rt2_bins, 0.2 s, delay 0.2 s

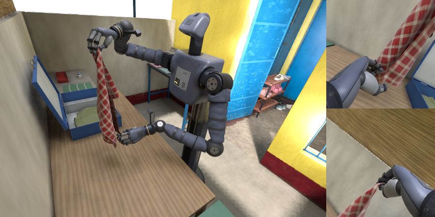R 571 -48 641, 58 28 -77, 69 33 64, 0, tips 12 50 120, 20 53 126, 4 54 126, -12 47 122, -28 49 110. L 503 -4 199, 53 -74 -40, -84 -52 -16, 37, tips 15 -22 124, 21 -73 125, 4 -74 125, -12 -74 122, -28 -77 109. Base. Camera 714 687 806, -49 -70 -52, -84 53 7

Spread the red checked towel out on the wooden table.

0 128 128 128 128 128 128 255 128 128 128 128 128 128 128 128 128 128 128 128 128 128 128 130 123 128 128 128 128 176 129 125 128 128 131 128 128 131 128 128 132 128 128 131 128 128 128 128
